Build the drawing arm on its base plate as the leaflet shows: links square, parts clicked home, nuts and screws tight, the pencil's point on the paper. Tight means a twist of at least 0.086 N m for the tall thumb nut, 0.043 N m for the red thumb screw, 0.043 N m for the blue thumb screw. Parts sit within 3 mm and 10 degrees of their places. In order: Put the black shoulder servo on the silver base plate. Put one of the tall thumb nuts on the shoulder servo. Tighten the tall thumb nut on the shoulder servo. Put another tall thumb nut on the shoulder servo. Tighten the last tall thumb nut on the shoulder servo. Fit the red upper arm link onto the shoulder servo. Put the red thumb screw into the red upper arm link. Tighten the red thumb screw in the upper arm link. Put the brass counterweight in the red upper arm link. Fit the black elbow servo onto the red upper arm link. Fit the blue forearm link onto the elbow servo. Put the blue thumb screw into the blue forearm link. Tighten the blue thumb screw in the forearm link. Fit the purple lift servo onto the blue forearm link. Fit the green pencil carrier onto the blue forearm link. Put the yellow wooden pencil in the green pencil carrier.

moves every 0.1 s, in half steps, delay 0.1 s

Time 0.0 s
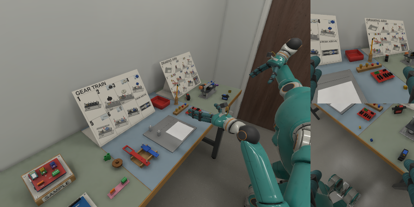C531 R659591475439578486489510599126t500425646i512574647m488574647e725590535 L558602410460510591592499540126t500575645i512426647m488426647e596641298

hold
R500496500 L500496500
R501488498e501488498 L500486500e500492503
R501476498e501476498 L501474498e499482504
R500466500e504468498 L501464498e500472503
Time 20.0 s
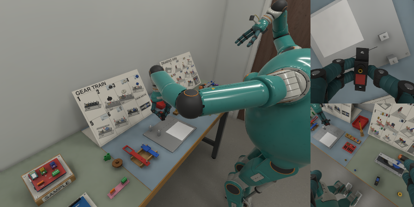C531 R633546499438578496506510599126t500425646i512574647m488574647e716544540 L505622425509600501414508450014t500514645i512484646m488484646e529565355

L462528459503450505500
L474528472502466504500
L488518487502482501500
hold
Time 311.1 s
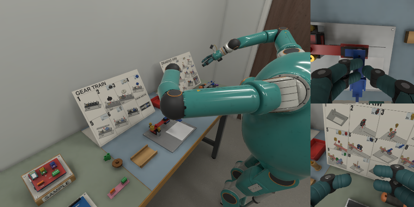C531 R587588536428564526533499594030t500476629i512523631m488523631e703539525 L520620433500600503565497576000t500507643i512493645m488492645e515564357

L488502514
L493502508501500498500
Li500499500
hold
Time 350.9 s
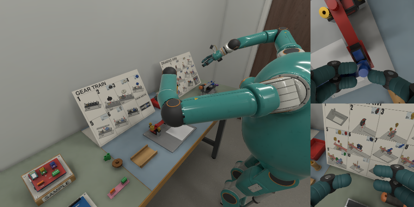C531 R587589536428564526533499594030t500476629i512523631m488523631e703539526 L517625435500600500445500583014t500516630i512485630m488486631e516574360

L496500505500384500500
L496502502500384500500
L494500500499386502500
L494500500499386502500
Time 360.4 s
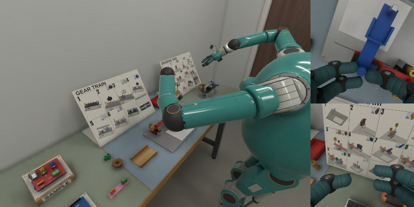C531 R587589536428564526533499594030t500476629i512523631m488523631e703539525 L514625435500600500463500407005t500513629i512486631m488494631e517580361

L503500503500606500500t500491496i500508497m500503497
L503500503500610500500t500491495i500509496m500504497
L506500502501610498500t500491495i500510495m500504497
L507500501501610498500
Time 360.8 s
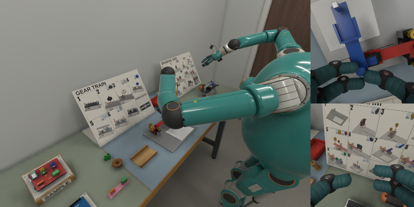C531 R587589536428564526533499594030t500476629i512523631m488523631e703539525 L515625435499600500408499462001t500510629i512487631m488497627e517577361

L507500498500610500500i500511494m500502499
L508500497500610500500
L507502495500610500500t500491494
L507502492501610498500
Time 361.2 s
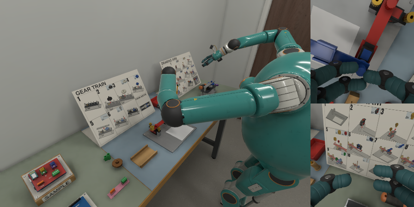C531 R587589537428564526533499594030t500476629i512523631m488523631e703539525 L516625436500600500409499542000t500510629i512487631m488499626e516575361

L505500491501610498500
L504502490500610500500
L504502490500610500500
L502502489500610500500
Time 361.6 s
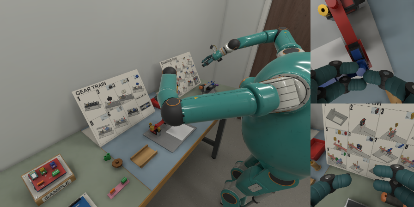C531 R587589537427564526533499594030t500476629i512523631m488523631e703539525 L517625435500600501481499598000t500510629i512487631m488499626e516573360

L501502487500610500500
L498502487500610500500
L495502488500608500500
L494502489500608500500
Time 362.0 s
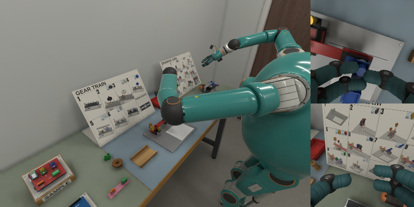C531 R587589536427564526533499594030t500476629i512523631m488523631e703539525 L517625434500600501560499580000t500510629i512487631m488499626e516571359

L492502491500610500500
L492502491500610500500
L491502492500608500500
L490502494500608500500
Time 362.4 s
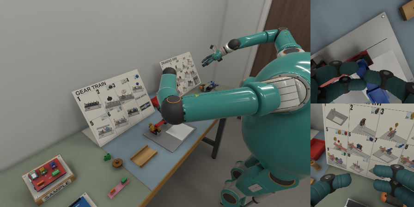C531 R587589536427564526533499594030t500476629i512523631m488523631e703539525 L517625433500600501598500519000t500510629i512487631m488499626e516570358

L488502495500610500500
L489502498500610500500
L490500499500608500500
L492500501500608500500
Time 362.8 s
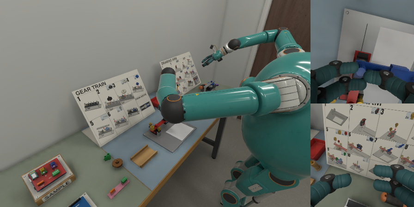C531 R587589536427564526533499594030t500476629i512523631m488523631e703539525 L515625433500600500574500433000t500510629i512487631m488499626e516569358

L492502503500608500500
L493502502500602500500
L496500502500564500500
L496500502500522500500
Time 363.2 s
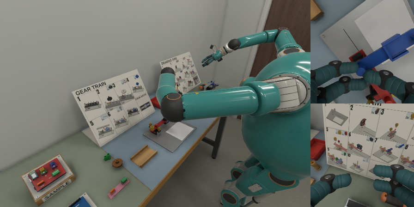C531 R587589536427564526533499594030t500476629i512523631m488523631e703539525 L515625434500600500517500401000t500510629i512486631m488499626e515568359

hold
hold
L496500499500478500500t500493496i500509496m500501500
L497500497500452500500t500498499i500503499
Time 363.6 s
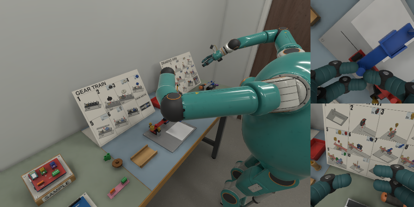C531 R587589536427564526533499594030t500476629i512523631m488523631e703539525 L515625434500600500515500401000t500510629i512486631m488499626e515568359

L498500496499426502500t500501500i500499500m500499500
L498500496499404502500t500502500i500498500m500497500
L501500496500394500500t500504500i500496500m500496500
L504500495500394500500t500505500i500495500m500495500
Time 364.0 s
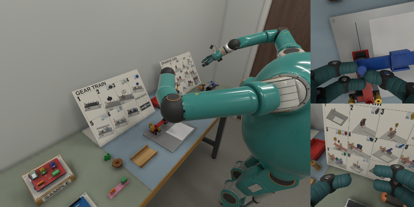C531 R587589536427564526533499594030t500476629i512523631m488523631e703539525 L515625433500600500568500427003t500511629i512485631m488498627e515569358

L505500497500396500500i500498500
L506500500499396502500i500502500m500492502
L504500501497396500500m500492503
L506500502500396500500m500493503
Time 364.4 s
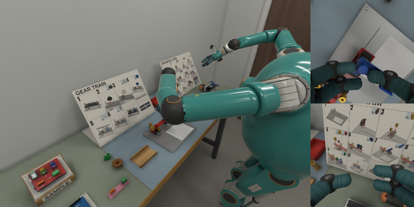C531 R587589536427564526533499594030t500476629i512523631m488523631e703539525 L516625432500600500600500497011t500516629i512483631m488491628e516570358

L504500501500396500500
L504500501500394500500m500498501
L505502504499394502500
L505502504499396502500m500499501
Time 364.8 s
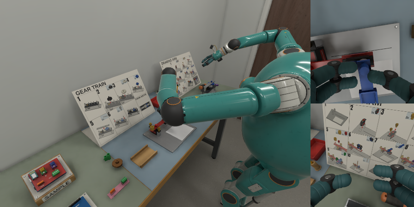C531 R587589536427564526533499594030t500476629i512523631m488523631e703539525 L517625433500600500565500576014t500516629i512485631m488486630e516572358

L503500505500396500500
L500498506500396500500e500500506
L500500506498396499500
L500500506500396500500
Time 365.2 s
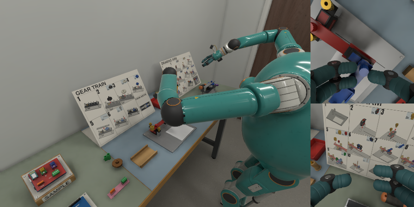C531 R587589536427564526533499594030t500476629i512523631m488523631e703539525 L517625434500600500502500600014t500516629i512485631m488486631e516573359

L499502504499396502500
L497500503499402502500
L499500502500438500500
L499500502
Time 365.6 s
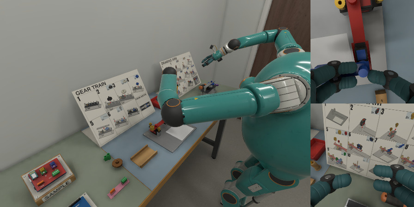C531 R587589536428564526533499594030t500476629i512523631m488523631e703539525 L517625435500600501433499574014t500516629i512485631m488485631e516574360

hold
hold
Lt500496500i500505499m500504500
Lt500495500m500505500
L500500500500502500500i500505500m500505500
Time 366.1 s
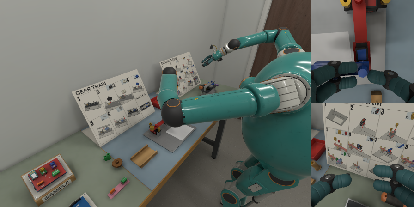C531 R587589536427564526533499594030t500476629i512523631m488523631e703539525 L517625435500600501432499573013t500515629i512486631m488486631e516574360

Lt500501500i500505500m500505500
L501502498498502499500i500499500m500505500
L501502498500510500500i500500499m500505500
L501500498500550500500t500496498i500503498m500502498
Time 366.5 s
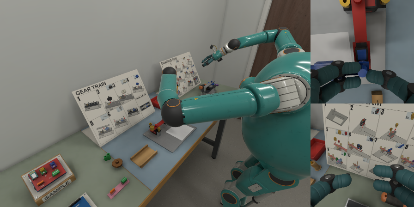C531 R587589536427564526533499594030t500476629i512523631m488523631e703539525 L517625435500600500434500575006t500515630i512489631m488493631e516574360

L501500496500590500500t500492496i500507497m500503497
L502500494501606498500t500491496i500507497m500503497
L501500493501610498500t500492495i500508496
L501500493500612500500t500491495m500503498
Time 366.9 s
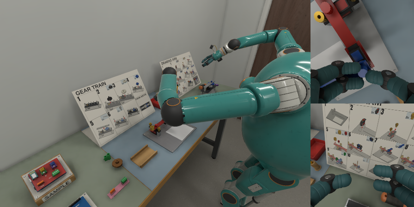C531 R587589536427564526533499594030t500476629i512523631m488523631e703539525 L517625434500600500483500599003t500513629i512490630m488496628e516573359

L501500493500612500500t500491494i500509495
L499500492501612498500t500489494i500510495m500503499
L498500490501612498500i500511495
L497500492501612498500
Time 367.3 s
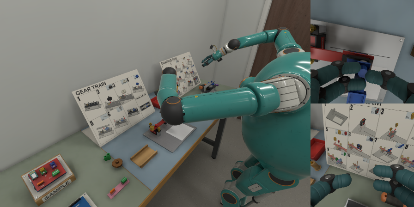C531 R587589536428564526533499594030t500476629i512523631m488523631e703539525 L517625433500600500571500571001t500513629i512490631m488499627e516571358

L497502492500608500500
L495502493500600500500
L495502493500592500500
L492502493501586498500
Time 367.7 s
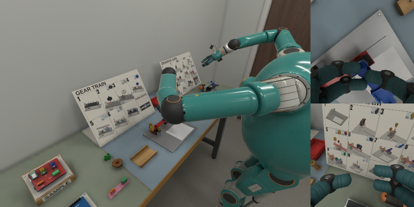C531 R587589537427564526533499594030t500476629i512523631m488523631e703539525 L516625433500600500600500509000t500512630i512489631m488500627e516570358

L492502493498586499500
L494502495498586499500
L493502496500584500500
L493502496500584500500
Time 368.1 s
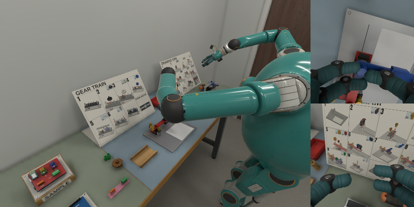C531 R587589536427564526533499594030t500476629i512523631m488523631e703539525 L515625433500600500584500445000t500512630i512489631m488500627e516569358

L493502496500586500500
L493502499498586499500
L493502499498580499500
L494502498500548500500
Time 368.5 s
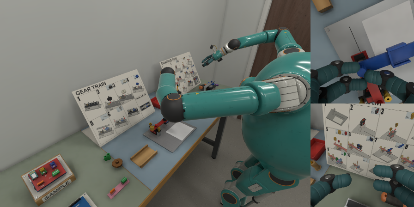C531 R587589536427564526533499594030t500476629i512523631m488523631e703539525 L515625434500600500533500406000t500511630i512489631m488500627e516568359

L494502498499516502500t500491494i500513493
hold
L498500499500498500500
hold
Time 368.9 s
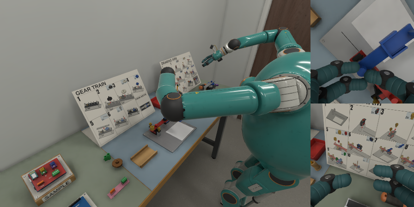C531 R587589536427564526533499594030t500476629i512523631m488523631e703539525 L515625434500600500512500401000t500511630i512488632m488500627e515568359

hold
L498500499500500500500
hold
L498500499500494500500t500494497i500509496
L495502496500474500500t500499499i500502499
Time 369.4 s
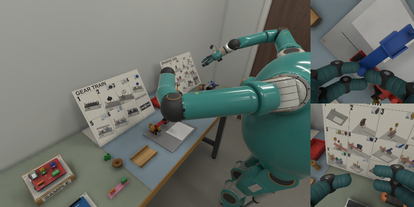C531 R587589536427564526533499594030t500476629i512523631m488523631e703539525 L515625434500600501513501401000t500511630i512488632m488500627e515568359

L495502493497452500500t500501500i500499500m500499500
L495502493497432500500t500503500i500497500m500497500
L497502495499420502500t500504500i500497500m500496500
L501500496499416502500t500506500i500495499m500492501
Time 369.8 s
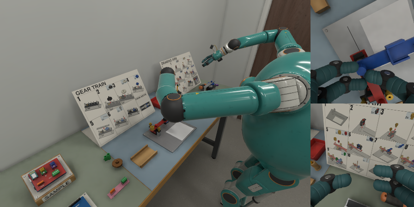C531 R587589536427564526533499594030t500476629i512523631m488523631e703539525 L515625433500600500544500410003t500512630i512486632m488499627e516569359

L504500495500414500500t500503500i500497499m500489503
L504500498500416500500i500500499m500490503
L503500500500426500500t500499500
L503500500500458500500m500496502
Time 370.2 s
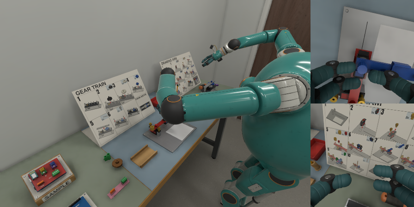C531 R587589536427564526533499594030t500476629i512523631m488523631e703539525 L515625432500600500589500454014t500517630i512483631m488489629e516569357

Li500501500
hold
L500500500500500500500
hold
Lt500495500i500505500m500505500
hold
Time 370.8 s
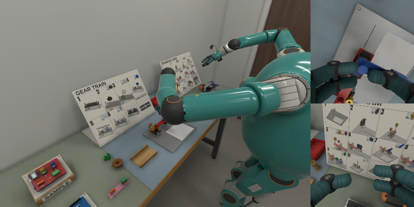C531 R587589536427564526533499594030t500476629i512523631m488523631e703539525 L515625432500600500596500472014t500516630i512485631m488486631e516570357

L500500500500502500500t500495500i500505500m500505500
Lt500496500i500501500m500505500
Lt500501499i500500499m500505500
L500500500500502500500t500500499i500502499m500503500
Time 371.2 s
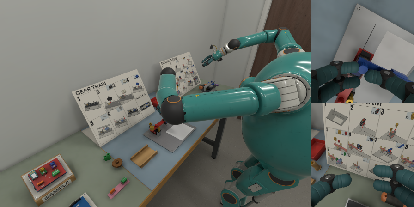C531 R587589536427564526533499594030t500476629i512523631m488523631e703539525 L515625432500600500596500471005t500511630i512487632m488492631e516570357

Lt500495496i500507496m500503497
Lt500490494i500510495m500506495
L500500500500502500500t500489493i500510494m500506495
Lt500489493i500511494m500505497
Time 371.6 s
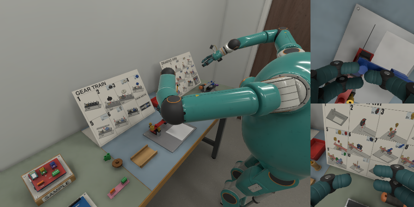C531 R587589536427564526533499594030t500476629i512523631m488523631e703539525 L515625432500600500595500470001t500511629i512488631m488497628e516570357

L499500502500506500500t500489493i500512494m500503499
L497500500500524500500i500513494
L496500502500536500500t500487492i500514493m500503499
L497500500500524500500
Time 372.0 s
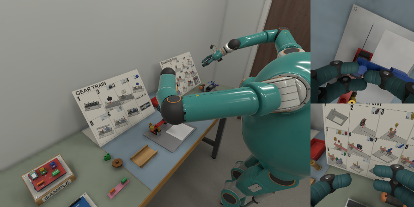C531 R587589536427564526533499594030t500476629i512523631m488523631e703539525 L515625432500600500591500458000t500510629i512488631m488500626e516570358

Li500515493m500504499
hold
Lt500491494i500513494m500501500
L500502503500506500500t500493495i500510495m500499500
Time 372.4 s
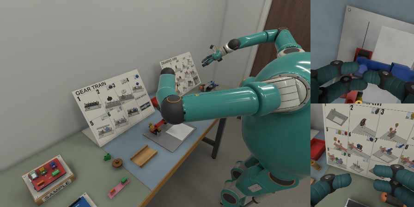C531 R587589536427564526533499594030t500476629i512523631m488523631e703539525 L515625432500600500588500452000t500509630i512488632m488501627e516569357

L500502503500526500500i500511495
L500502503500538500500t500491494i500512494m500501499
L500502503500524500500t500490494i500513494m500502499
L502500501500508500500t500489492i500514492m500503498
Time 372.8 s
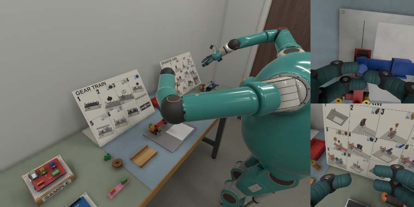C531 R587589536428564526533499594030t500476629i512523631m488523631e703539525 L514625432500600500578500438000t500509629i512489631m488499627e516569358

Lt500488492i500514492m500504498
Lt500488491
L505500504500508500500m500505497
L505500504501526498500i500515492
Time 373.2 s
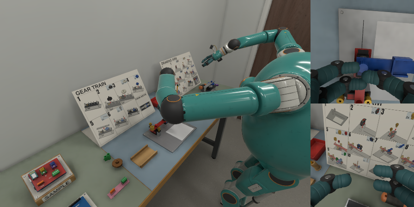C531 R587589536428564526533499594030t500476629i512523631m488523631e703539525 L514625432500600500577500436000t500507629i512489631m488500627e516569358

L505500504501536498500
L506500502500526500500
hold
hold
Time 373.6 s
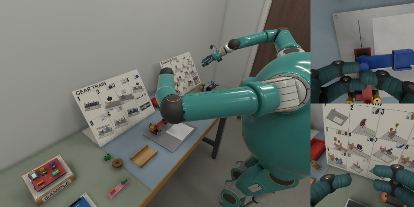C531 R586589536428564526533499594030t500476629i512523631m488523631e703539525 L513625433500600500564500423000t500505627i512490631m488500627e516569358

L509500502500532500500
L507500504500562500500
L507502504500574497500t500492495m500505498
L503498500500500500500
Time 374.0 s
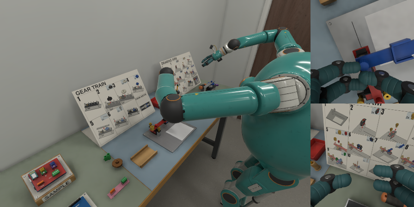C531 R586589536428564526533499594030t500476629i512523631m488523631e703539525 L513625433499600501540501408000t500504626i512490632m488500627e516569358

hold
Li500513493m500506498
L505500497t500492495
hold
Lm500507497
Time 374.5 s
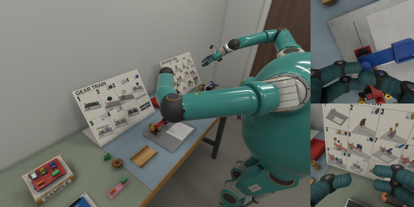C531 R587589536428564526533499594030t500476629i512523631m488523631e703539525 L512625434499600501546501411000t500503627i512493632m488499627e516569358

L511502494498488499500t500494496i500510493m500505498
L518502489497466497500t500503499i500503496m500497501
L520504489497446497500t500511502i500495498m500488502
L521504491498430499500t500514503i500493499m500487503
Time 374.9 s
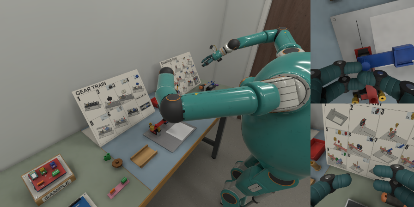C531 R586589536428564526533499594030t500476629i512523631m488523631e703539525 L513625433500600500561500421000t500503626i512491632m488497628e516569358

L517502493500420500500t500515505i500495498
L511502496500416500500t500511504i500497499
L504502498500438500500t500503501
L501500498500474500500t500499500i500500499
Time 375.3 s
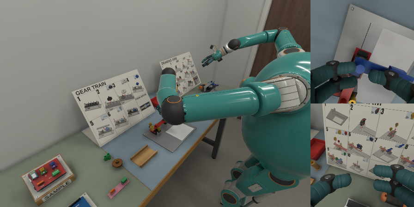C531 R587589536428564526533499594030t500476629i512523631m488523631e703539525 L516625432500600500596500471017t500518630i512483631m488486631e516570357

L500500500500494500500i500501499
L500500500i500502500
Lt500499500i500500501m500501500
Lt500495500i500504501m500505500
L500500500500502500500i500499500
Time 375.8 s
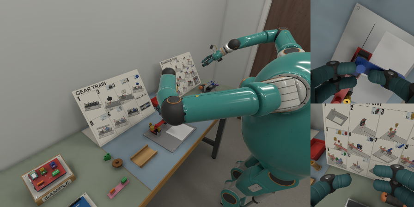C531 R587589536427564526533499594030t500476629i512523631m488523631e703539525 L516625432500600500596500473015t500516630i512484631m488485631e516570357

Lt500496500m500505500
Lt500496500m500505500
L500500500500502500500m500505500
Lt500496500m500505500
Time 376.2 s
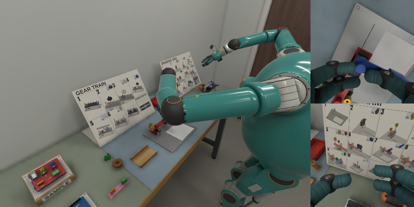C531 R587589536427564526533499594030t500476629i512523631m488523631e703539525 L516625432500600500596500472006t500510630i512483631m488492631e516570357

L500500500t500496500
L500500500500502500500t500496500
Lt500498497i500504498m500503498
Lt500495495i500507497m500505496
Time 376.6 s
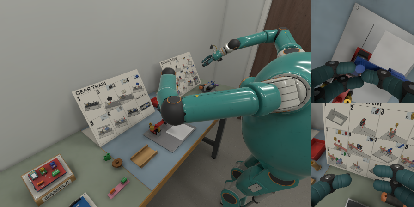C531 R587589536427564526533499594030t500476629i512523631m488523631e703539525 L516625432500600500596500471001t500507630i512483631m488495631e516570357

L499500502500514500500t500497496i500506498m500504497
L499500502500534500500t500496497m500504498
L499500502500532500500
Lt500495497i500506498
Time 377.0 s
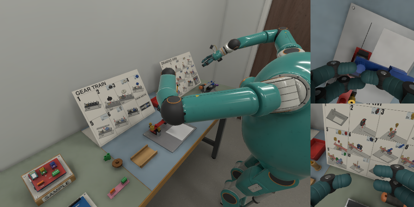C531 R587589536427564526533499594030t500476629i512523631m488523631e703539525 L516625432500600500590500457000t500506628i512484630m488498629e516570357

L502500501500504500500t500493496i500507497m500504498
Lt500492495i500508496m500505497
Lt500491493i500510495m500507496
L502500501500514500500t500490493i500511495
